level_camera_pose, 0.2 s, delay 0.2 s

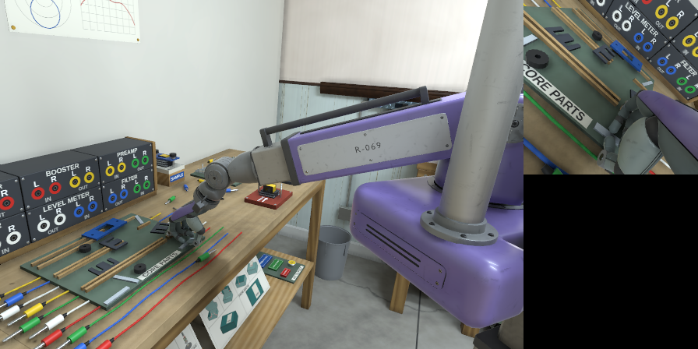R -170 461 765, 8 100 -3, -92 8 39, 0, tips 18 36 104, 19 57 103, 7 37 86, -9 31 78, -18 32 70. Base. Camera 466, 2 32 95, 100 -5 0
R458615441508600497408508539000t500500500i500500500m500500500r500500500l500500500 B500500500

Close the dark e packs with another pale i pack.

R458614441t500505498i500497498m500497493r500498494l502498493
